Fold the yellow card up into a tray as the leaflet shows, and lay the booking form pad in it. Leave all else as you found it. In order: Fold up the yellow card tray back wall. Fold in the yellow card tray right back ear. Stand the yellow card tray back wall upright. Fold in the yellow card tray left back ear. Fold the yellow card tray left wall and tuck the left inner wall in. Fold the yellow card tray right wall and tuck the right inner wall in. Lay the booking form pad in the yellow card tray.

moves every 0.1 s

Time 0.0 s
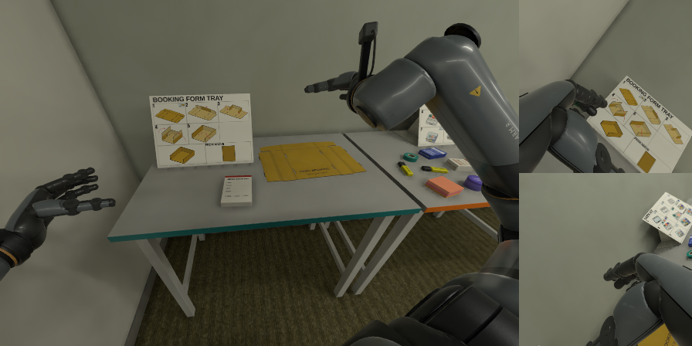C536 R545523372449523583585499553096t517487622i529606624m506607625r482607621e614563288 L414565325564518575575508434096t517513622i529394624m506393625r482393621e399607198 E474537

hold
R500498500 L500498500
R500494500e500494500 L500494500e500494500
R500488500e500488500 L500488500e500487499
R500482500e500482500 L500482500e500482499
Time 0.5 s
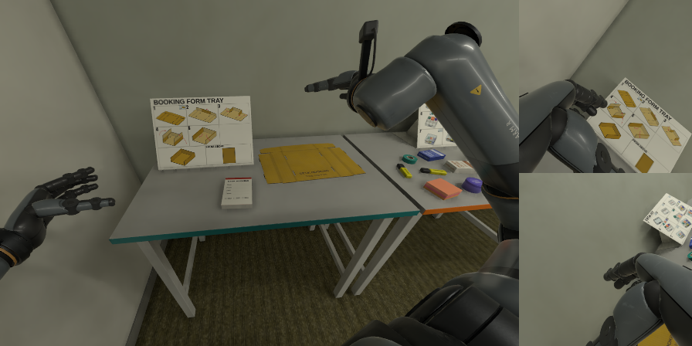C536 R545523372449523583585499553096t517487622i529606624m506607625r482607621e614563288 L414565325564518575575509434096t517513622i529394624m506393625r482393621e399607198 E474537

R500478499e500478500 L500478499e499479501
R500475499e500476501 L500474500e498478502
R500475500e500477501 L500475500e499478502
R500478500e500478500 L500478500e500479500
R500480500e500480500 L500480500e500480499
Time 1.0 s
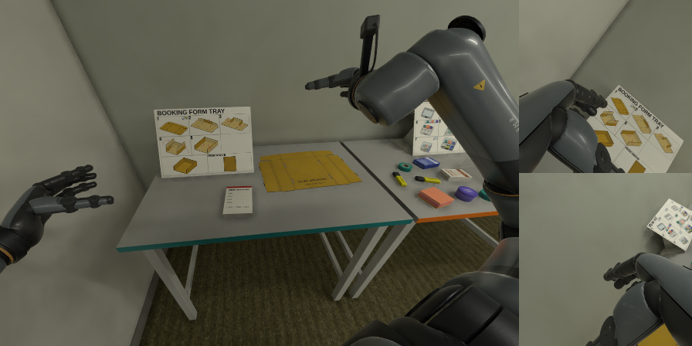C536 R545521372449523583585499553096t517487622i529606624m506607625r482607621e614563288 L414564325564518575575509434096t517513622i529394624m506393625r482393621e398608198 E474537

R500479500e500480500 L500480500e500480500
R500479500e500479500 L500479500e500480500
R500481500e500480500 L500481500e501480499
R500481500e500481500 L500481500e501480499
R500479500e500479500 L500479500e500479500
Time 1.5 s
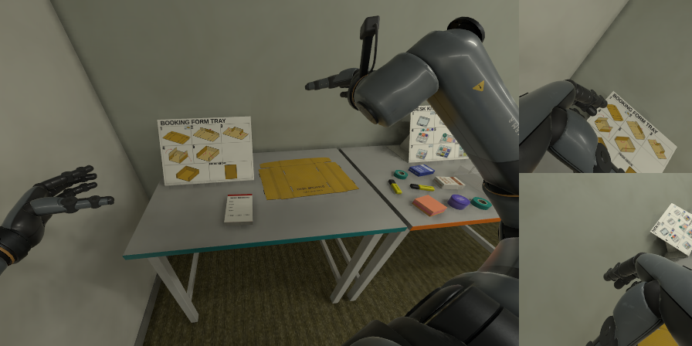C536 R545522372449523583585499553096t517487622i529606624m506607625r482607621e614564289 L414564325564518575575508434096t517513622i529394624m506393625r482393621e398608198 E474537

R500479500e500479500 L500479500e500479500
R500479500e500479500 L500479499e500479499
R500479499e500479500 L500479499e500479500
R500480499e500480500 L500480500e500480500
R500481500e500481500 L500481500e500480500
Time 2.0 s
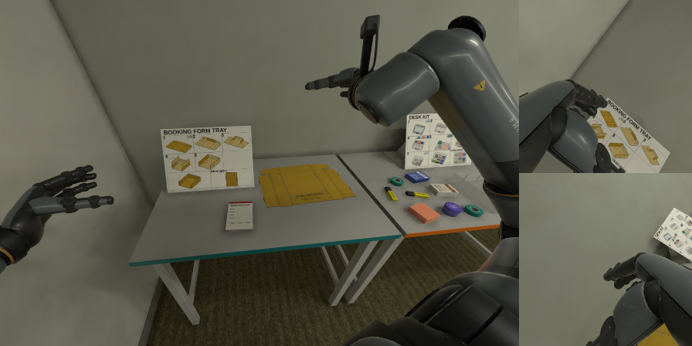C536 R545521372449523583585499553096t517487622i529606624m506607625r482607621e614563289 L414564325564518575575508434096t517513622i529394624m506393625r482393621e398608198 E474537

R500484500e500483499 L500484500e502481498
R500489500e500487498 L500489500e503485497
R500495500
L500499500
hold
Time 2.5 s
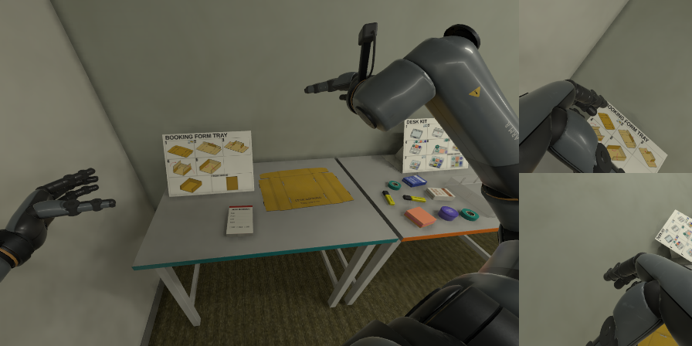C536 R545523372449523583585499553096t517487622i529606624m506607625r482607621e614563288 L414566325564518575575508434096t517513622i529394624m506393625r482393621e399607198 E474537

hold
hold
hold
B500500496
B501500489
B502500480
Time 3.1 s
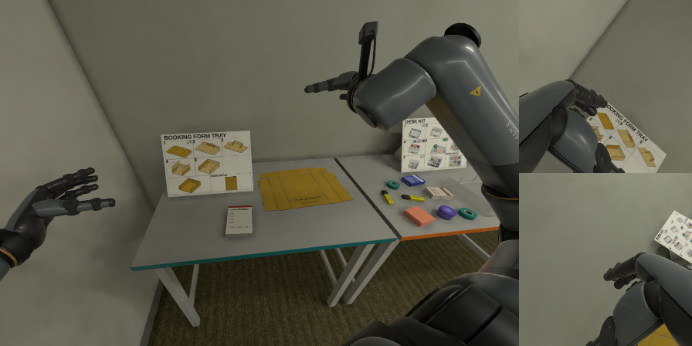C536 R545523372449523583585499553096t517487622i529606624m506607625r482607621e614563288 L414565325564518575575509434096t517513622i529394624m506393625r482393621e399607198 E474537

L501500501 B502500472
R502500500 B503500464
B504500456
L501499500 B504500449
B504500444
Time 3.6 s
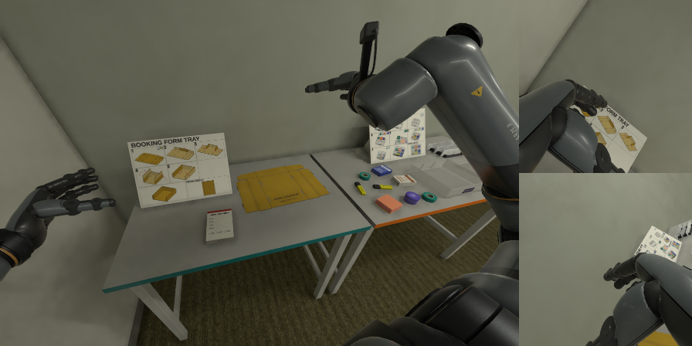C536 R545523372449523583585499553096t517487622i529606624m506607625r482607621e614564288 L415565325564518575575508434096t517513622i529394624m506393625r482393621e399607198 E474537

R501500500 B505500439
L501500500 B506500433
L501500501 B506500428
R501500500 B506500423
B507499420
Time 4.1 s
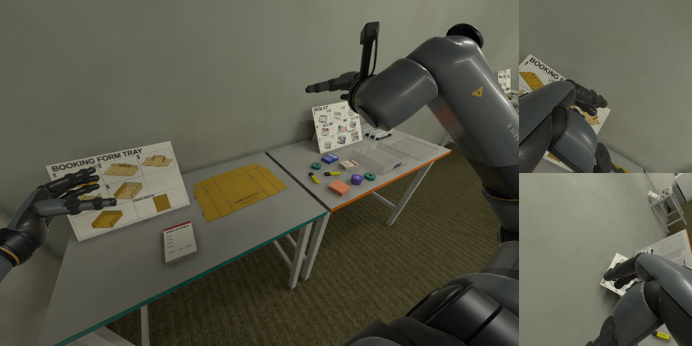C536 R545523372449523583585499553096t517487622i529606624m506607625r482607621e614564288 L415565325564518575575508434096t517513622i529394623m506393625r482393621e399607198 E474537

B507499418
B507499417
B507499417
B507499417
B507499418
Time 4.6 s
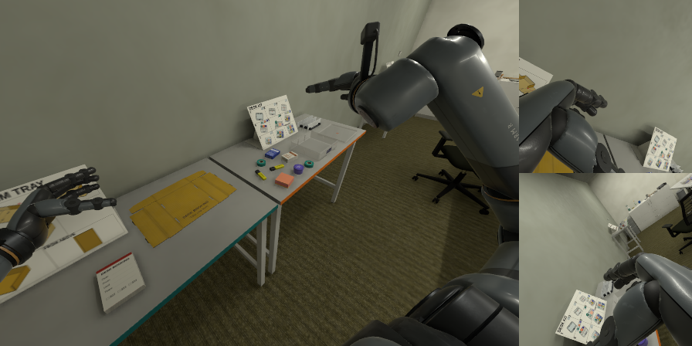C536 R545523372449523583585499553096t517487622i529606624m506607625r482607621e614564288 L415565325564518575575508434096t517513622i529394623m506393625r482393621e399607198 E474537

B507499420
B506499424
B506499428
B506499432
B505499436
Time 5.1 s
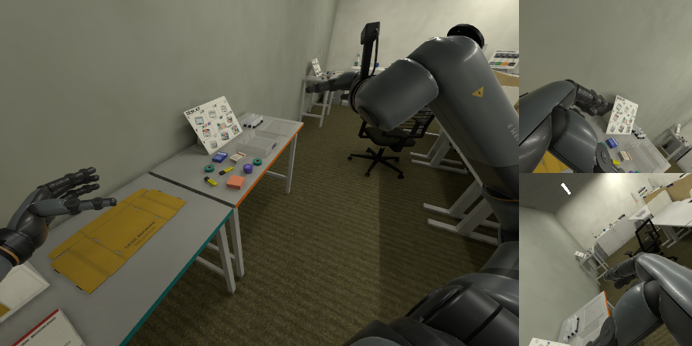C536 R545523372449523583585499553096t517487622i529606623m506607625r482607621e614564288 L415565325564518575575509434096t517513622i529394623m506393625r482393621e399607198 E474537

B504499443
B504499449
R499499499 B504500456
L499500499 B503500463
B502500471
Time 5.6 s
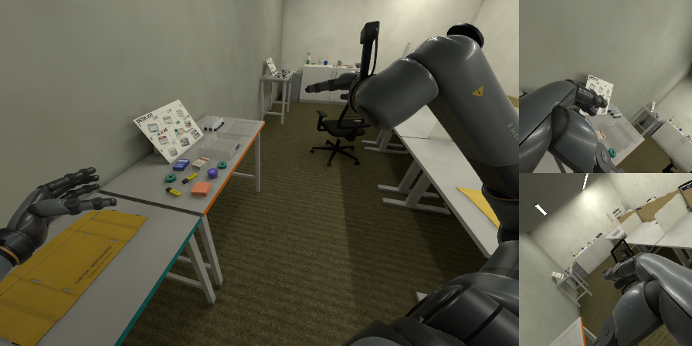C536 R545523372449523583585499553096t517487622i529606623m506607625r482607621e614564288 L415565325564518575575508434096t517513622i529394623m506393625r482393621e399607198 E474537

R499500500 B502500479
L499499499 B501500487
R498500500
L499500499 B503500504
B508500514
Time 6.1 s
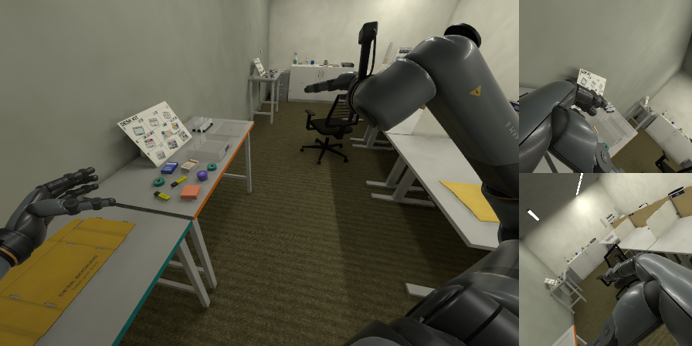C536 R545523372449523583585499553096t517487622i529606623m506607625r482607621e613563288 L414565325564518575575509434096t517513622i529394623m506393625r482393621e399607198 E474537

B514500526
L497502502 B520500537
R497501504 B525501546
L497501501 B530501555
B534502562
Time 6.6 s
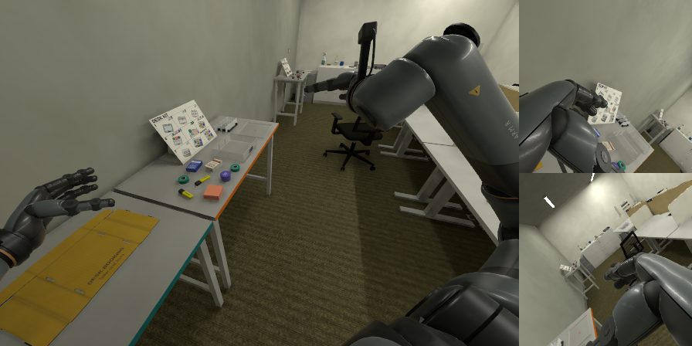C536 R545523372449523583585499553096t517487622i529606623m506607625r482607621e613563288 L414565324564518575575509434096t517513622i529394624m506393625r482393621e399607197 E474537

R498500500 B537502568
B541503574
R498500500 B544503578
R497500501 L498501500 B545504581
B546504582
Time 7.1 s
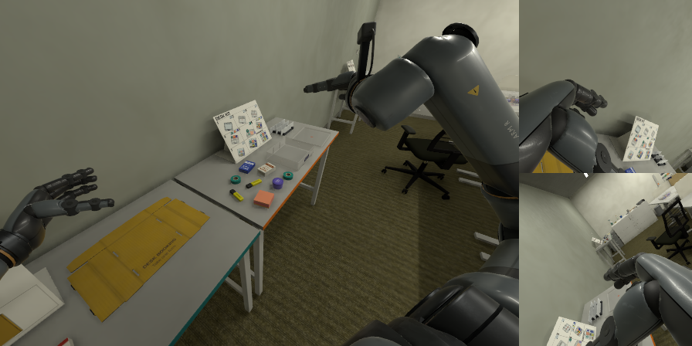C536 R544523372449523583585499553096t517487622i529606623m506607625r482607621e613563288 L414565324564518575575508434096t517513622i529394624m506393625r482393621e399607197 E474537

B546504582
B546504579
B544504577
B542504572
B540503566
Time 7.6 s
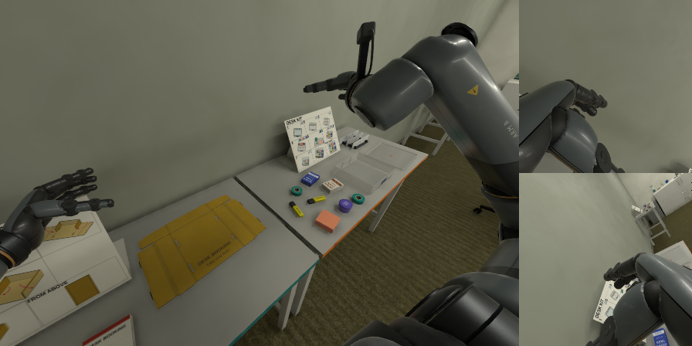C536 R544523372449523583585499553096t517487622i529606623m506607625r482607621e611563293 L414565324564518575575508434096t517513622i529394623m506393625r482393621e398607196 E474537

B536503559
R501499498 L501499499 B532502553
B527502546
B522502537
B517501528
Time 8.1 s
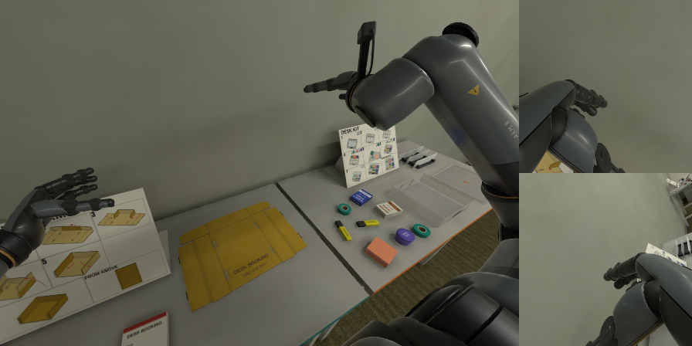C536 R544523372449523583585499553096t517487622i529606623m506607625r482607621e614563288 L414565324564518575575508434096t517513622i529394623m506393625r482393621e399607197 E474537

R502499498 L502499499 B511501517
R503499498 B505501508
hold
hold
R501500498
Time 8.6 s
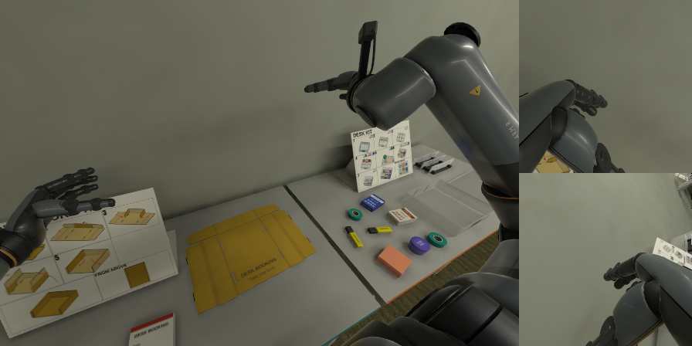C536 R545523372449523583585499553096t517487622i529606623m506607625r482607621e613563288 L414565325564518575575509434096t517513622i529394623m506393625r482393621e399607198 E474537

hold
hold
hold
hold
hold
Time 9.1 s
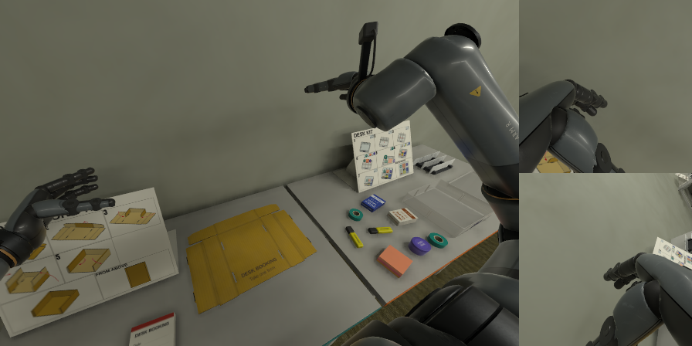C536 R545523372449523583585499553096t517487622i529606623m506607625r482607621e614563288 L414565324564518575575508434096t517513622i529394623m506393625r482393621e399607197 E474537

hold
B500500500
E499512
E497537
E494564
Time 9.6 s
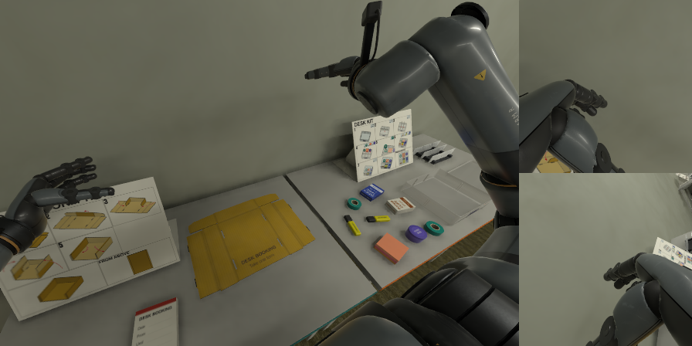C541 R544521373448523583585499553096t517487622i529606623m506607625r482607621e613561290 L414563325563518575575508435096t517513622i529394623m506393625r482393621e399605198 E474542

E493578
E493570
hold
hold
hold
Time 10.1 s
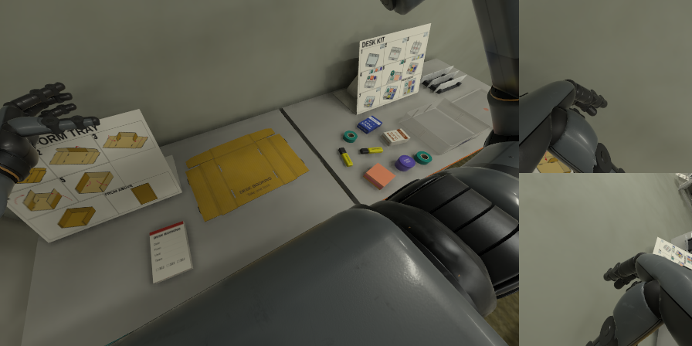C557 R540515378446523581583499555096t517487622i529606623m506607625r482607621e612556297 L411558327561518577577508437096t517513622i529394623m506393625r482393621e400599199 E472558

hold
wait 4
Rm500491501r500497501
Rm500466493r502477499
Ri500499500m500445472r505443481
Rm500450457r504440456
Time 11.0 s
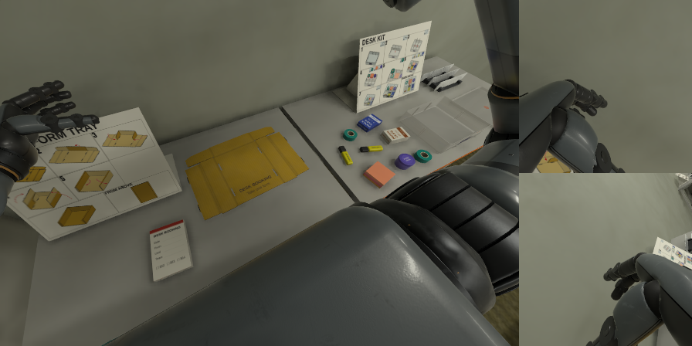C558 R540515379446523581583499556084t517487622i529605624m506571616r485578619e612556297 L411558327561518577577508437096t517513622i529394623m506393625r482393621e400599199 E472558

Rm500473463r502462451
Rm500492480
Rm500498493r500499489
Rm500500495r500500494
Rm500500496
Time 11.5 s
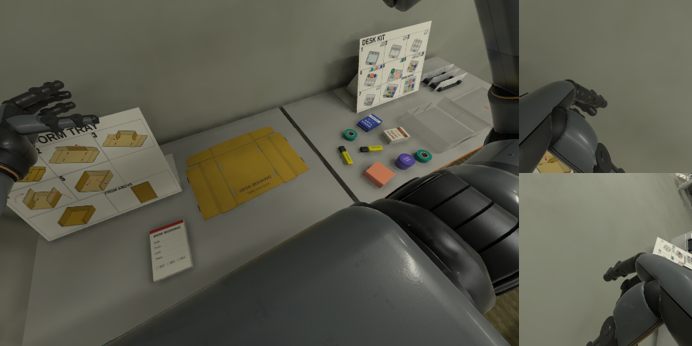C558 R540515379446523581583499556071t517487622i529605624m506544578r487540570e612556297 L411558327561518577577508437096t517513622i529394623m506393625r482393621e400599199 E472558

L502499500500500498500
L506498501501501495500e500500501
L510496502502503490500e499500501
L514495503502504485500e499500502
L518493503503505480500e500500503
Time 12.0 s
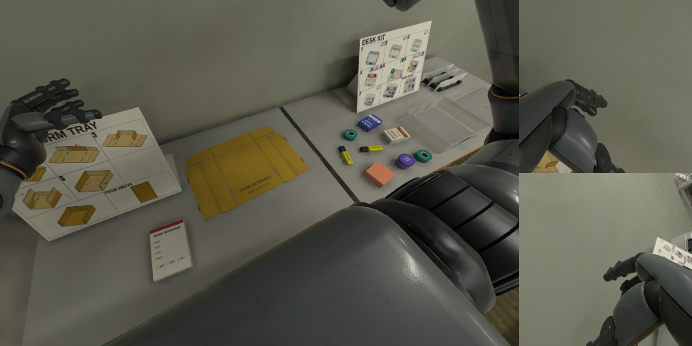C558 R540515379446523581583499556071t517487622i529605624m506544575r487540567e612556297 L415556327566507575575499434096t517513622i529394623m506393625r482393621e400599200 E472558

L522492503503507475500e500501504
L525491503502508470500e500501505
L525490503501509466500e500501506
L525490503500510462500e500501506
L525491503499512458500e500501507
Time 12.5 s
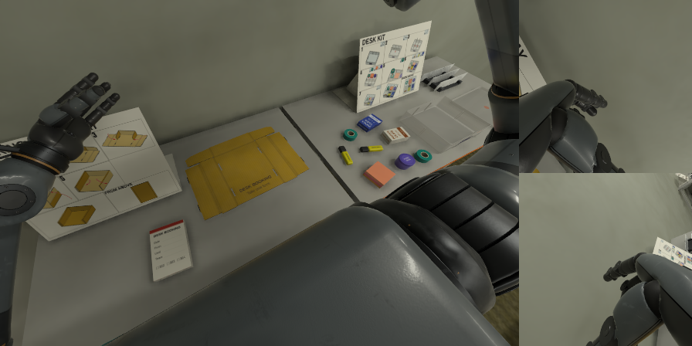C558 R540515379446523581583499556071t517487622i529605624m506544575r487540567e612556297 L428549329568464564552461424096t517513622i529394623m506393625r482393621e400600203 E472558

L524493503497513454500e500501507
L521496504494513451500e500501507
L519500504491514448500e501501507
L518505505489514446500e501501507
L517510506487514444500e501501508
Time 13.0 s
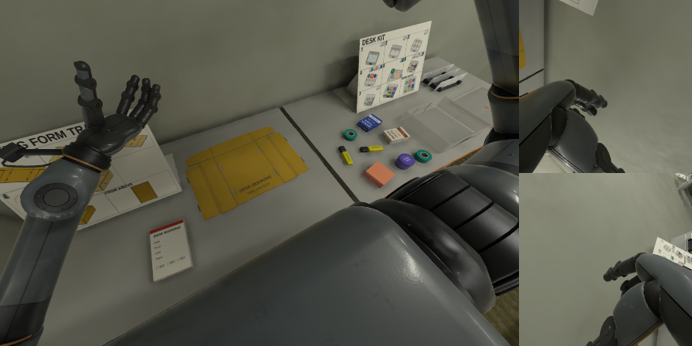C558 R540515379446523581583499556071t517487622i529605624m506544575r487540567e612556297 L438547331526424560478435427096t517513622i529394623m506393625r482393621e400601207 E472558

L517516507484515443500e500501508
L517522508482515443500e500501508
L518528508481514443500e500501507
L519534508479512444500e500500507
L521538506478511445500e500500507
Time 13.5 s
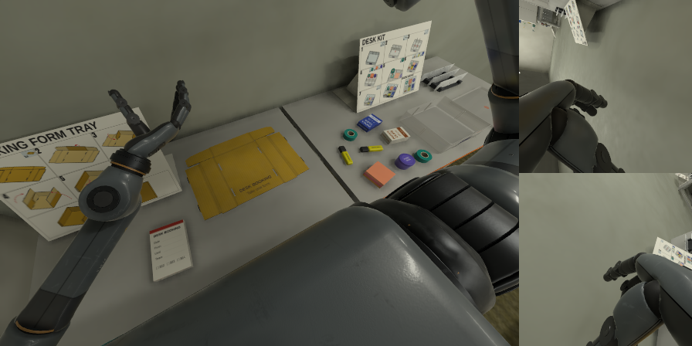C558 R540515379446523581583499556071t517487622i529605624m506544575r487540567e612556297 L446561336471453584410482459096t517513622i529394623m506393625r482393621e401601211 E472558

L523541503477509447500e500499506
L524543501476507449500e499499506
L525544498476506451500e499499506
L525544495477504455500e498499505
L524542493477501458500e499499505
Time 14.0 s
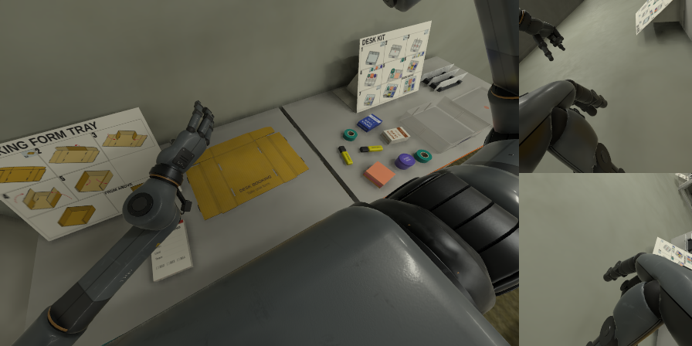C558 R540515379446523581583499556071t517487622i529605624m506544575r487540567e612556297 L459587336472526593423551463096t517513622i529394623m506393625r482393621e401602214 E472558

L523540491478499462500e499499505
L522537489479498466500e499498505
L520534488481497470500e499499504
L517530488483496474500e499499503
L514526489485496479500e499499503
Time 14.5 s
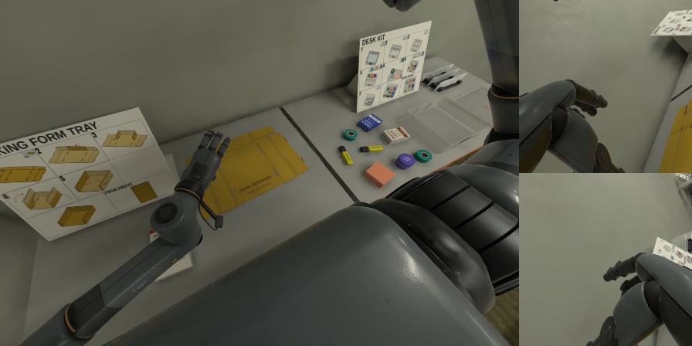C558 R540515379446523581583499556071t517487622i529605624m506544575r487540567e612556297 L472608330499568573465568436096t517513622i529394623m506393625r482393621e401602216 E472558

L512521490487497483500e499499503
L509516492490497487500e499499502
L506512494493497491500e499499502
L504508496495498494500e499500501
hold
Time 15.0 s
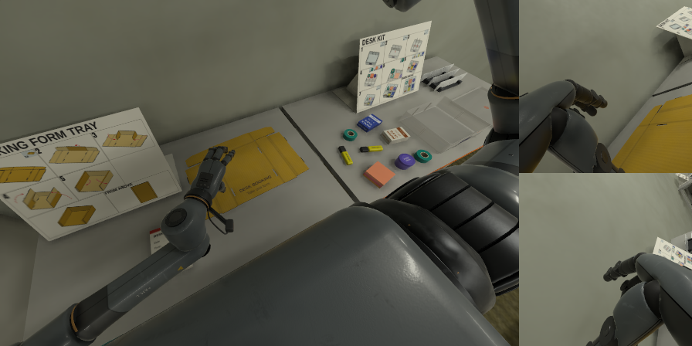C558 R540515379446523581583499556071t517487622i529605624m506544575r487540567e612556297 L477617326512579561484562423096t517513622i529394623m506393625r482393621e401601217 E472558

hold
hold
R499501500
R495503500499498501500
R490507499498494504500
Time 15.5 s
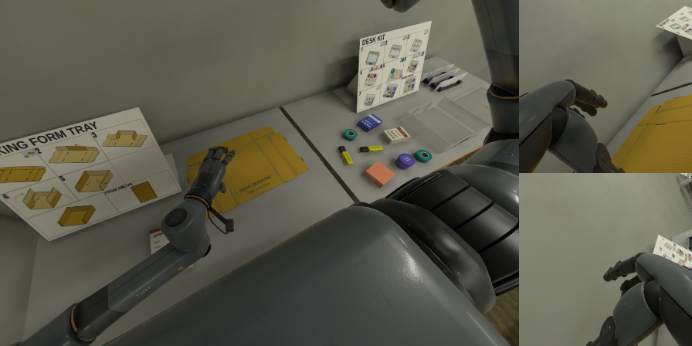C558 R538516379444523580582501557071t517487622i529605624m506544575r487540567e611556297 L477617325513579560484561423096t517513622i529394623m506393625r482393621e401601217 E472558

R484512498496491506500e500506498
R477515497494488509500e501506498
R471517494493485512500e500509498
R467519490491482515500e499513497
R463519486489480519500e500516496
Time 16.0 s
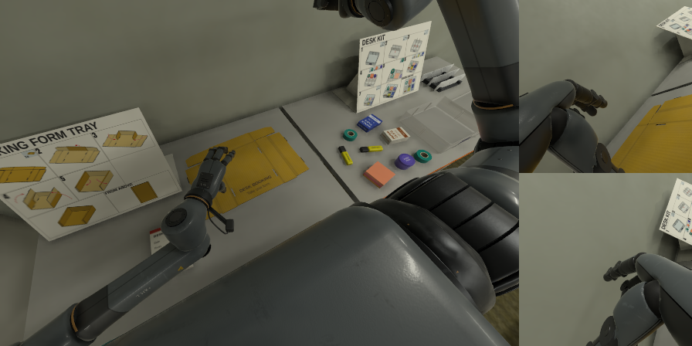C558 R523525375421517559561526575071t517487622i529605623m506544575r487540567e611560296 L477617325513579560484561423096t517513622i529394623m506393625r482393621e401601217 E472558

R461515482488479524500e497516497
R461510478485478529500e499518495
R464503475483477534500e496520494
R470495474480479538500e496522493
R478487477477481543500e496522492
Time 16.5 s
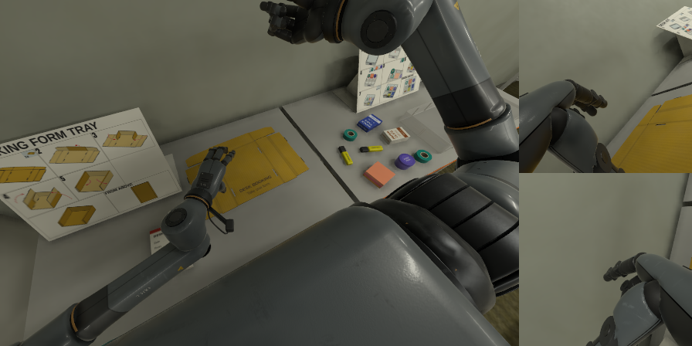C558 R503526361407473525499569573071t517487622i529605623m506544575r487540567e610570294 L477617325512579560484561423096t517513622i529394623m506393625r482393621e401601217 E472558

R489480484474483547500e495523491 L500500499
R502475494471486550500e494525490
R516476508468490553500e492526489
R529484523465494555500e491526488
R540497537461498555500e490527487
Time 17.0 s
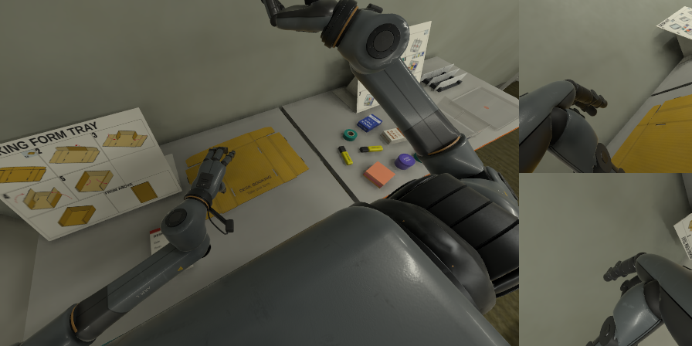C558 R512514366459421546420555525071t517487622i529605623m506544575r487540567e607581289 L477617325513579560484562423096t517513622i529394623m506393625r482393621e401601217 E472558

R548517548457502554500e489527487
R551541555454505553500e488526486
R549565555452508551500e488524485
R544596553445512549500e487523484
R532614537446513543500e487521484
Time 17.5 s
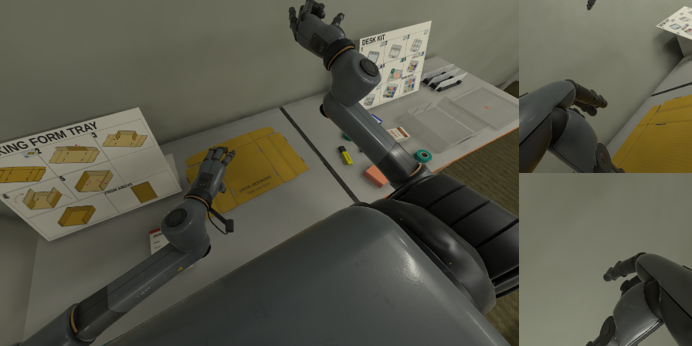C558 R539549395526484595404481523071t517487622i529605623m506544575r487540567e601594281 L477617325513579560484561423096t517513622i529394623m506393625r482393621e401601217 E472558

R518619518447512537500e488518487
R502614503450510532500e487515492
R486599493454507527500e487511500
R474576490461502524500e487508508
R465554491468498521500
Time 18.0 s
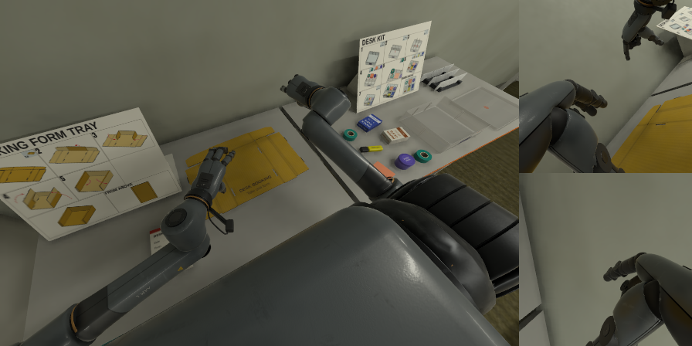C558 R534604394520572567425467557071t517487622i529605623m506544575r487540567e593602279 L477617325512579560484561423096t517513622i529394623m506393625r482393621e401601217 E472558

R461535493474496519500
R460521495479495517500
R462513495482495516500 L500500500
R465508494484495514500
R469506493486495511500
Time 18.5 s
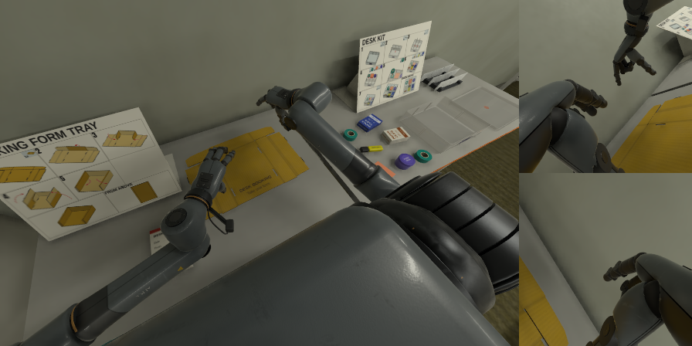C558 R512615390490592537429468563071t517487622i529605623m506544575r487540567e587603289 L477617325512579560484562423096t517513622i529394623m506393625r482393621e401601217 E472558

R473503493488495509500
R478501493490496508500
R483501494492497506500
R488500496494498504500e498497507
R493499498497498503500
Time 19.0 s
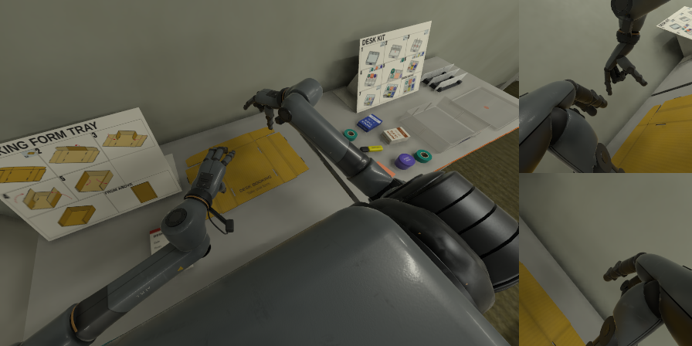C558 R502616386478595522429469564071t517487622i529605623m506544575r487540567e584602294 L477617325513579560484562423096t517513622i529394623m506393625r482393621e401601217 E472558

hold
R500500500
hold
hold
R494507501498501498500t500504501i499491501 L503504505500501500500t500496501i500504501m500504500r500505500
R487515502496502496500t500510502i499485502 L506510510t500491502i499509501m500510500r501510500
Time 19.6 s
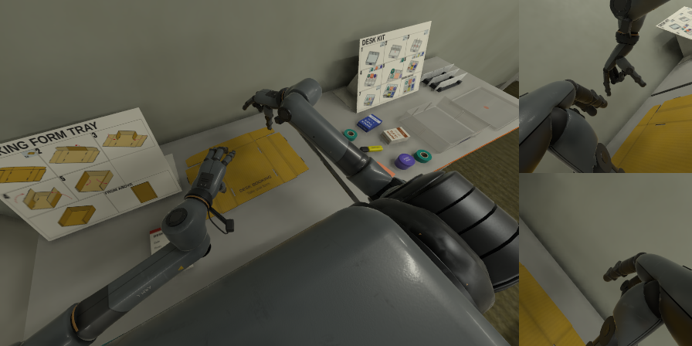C558 R501616386477595521429469563070t517487622i529605624m506544575r487540567e583602295 L477617326513579560484562423096t517513622i529394624m506393625r482393621e401602218 E472558

R480522504494503494500t500510501i499485497 L508514515499502500500t500490501i499511501m500512500r501512500
R476527505493503493500t500512500i499487491 L510517518498502500500t500488500i499512500m500512500r501512500
R475530505492504493500t500511495i499488485 L511519519499502500500t500489500i499512500m500512500r501512500
R475530504492504493500t500513488i499489488 L512519519499502501500t500488500i499511500m500512500r501512500
R475529504493504492500t500512485i499489493 L513518520499503501500t500494500i500502500m500501500r501506500e511504520
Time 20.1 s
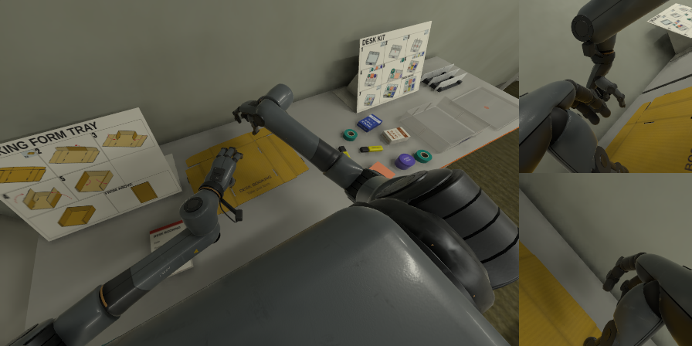C558 R489632388491599507431489571036t517508619i527578611m506544575r487540567e570604303 L483627336514580558480560422064t517494624i527414625m506413625r484414621e408605225 E472558

R475529505493504492500t500510489i499490498 L512519520499503500500t500482499i499508500m500504500r500505500e512503520
R474530505493503492500t500510495i500495500 L511519519499502500500t500497500i500504500m500504500
R475528505493503493500t500510498i500496500 L510517518498502500500t500490499i500507499
R479523504494503494500t500501499i500496499 L509514515499502500500t500504500i500499500
R485517502496502496500t501506498i499489496m500500497r500500498 L507511511i500499500
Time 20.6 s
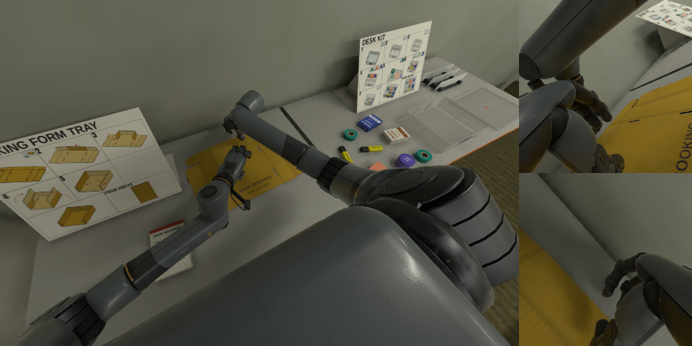C558 R476647391505600493435508576017t517522608i526568609m506544575r487540567e552602311 L489637346516582555476558422046t517482623i526421624m506418625r484419621e415607234 E472558

R492509501498501498500t500501500i500499500m500499500r500501500 L504506505500501500500
Rt500502500m500500501
Rt499501501r500500501
Ri500502501 L500500500
R500500500t500501500
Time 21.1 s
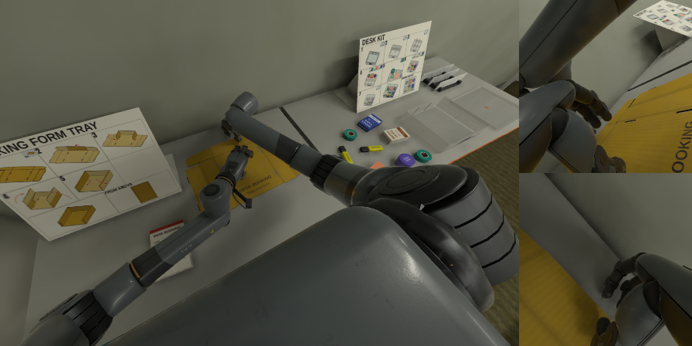C558 R474650391507599491436511576014t517525608i526566609m506544575r487541567e549601312 L490639347517582555476558422051t517487623i527420625m506418625r484419621e416608236 E472558

R500503500
R500505501
R500505501
R500505501
R500505501
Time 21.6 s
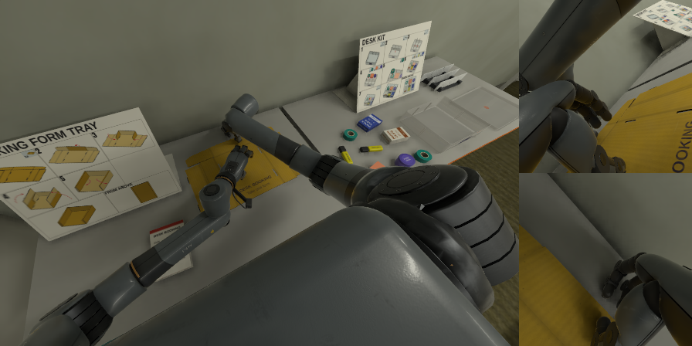C558 R474652391507599491436511576013t517525608i526566609m506544575r487540567e548602312 L490639347517582555476558422051t517487623i527420625m506418625r484419621e417608236 E472558

R500500500
hold
Ri500501500
hold
Ri500501500
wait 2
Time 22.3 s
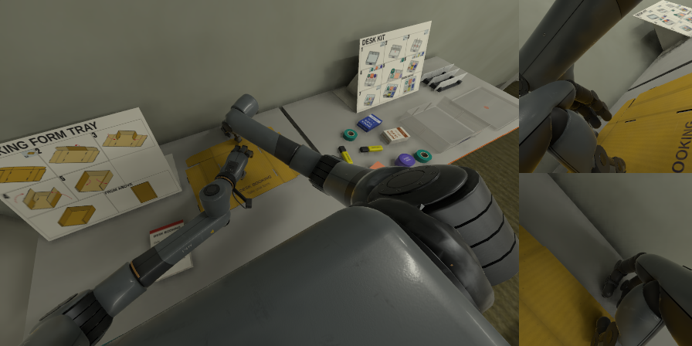C558 R474652391507599492436511576013t517525608i526567609m506544575r487540567e548602312 L490639347517582555476558422051t517487623i527420625m506418625r484419621e417608236 E472558

L501505501
R501500498 L502513503
R502501497 L503515503
R502501498 L502513502
R501501498 L500514500
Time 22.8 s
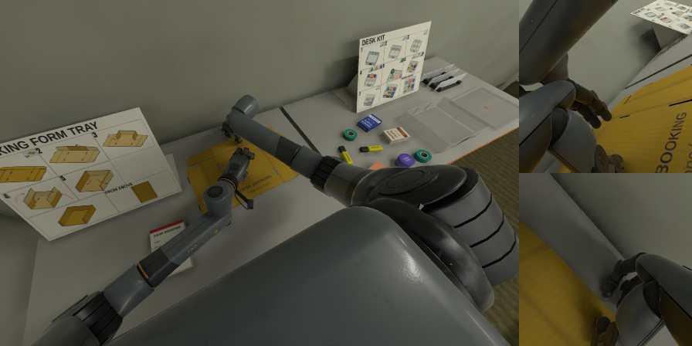C557 R475652391507599492436511576014t517525608i526567609m506544575r487540567e549602312 L491643349517581555476558422046t516482623i527420625m506419625r484419621e420610236 E472558

R501502498 L499517501t500506501
R502502498500500500500 L499517502t500510502
R503502498 Lt500515502
R503502498 Lt500519502
R504503496 Lt501523502
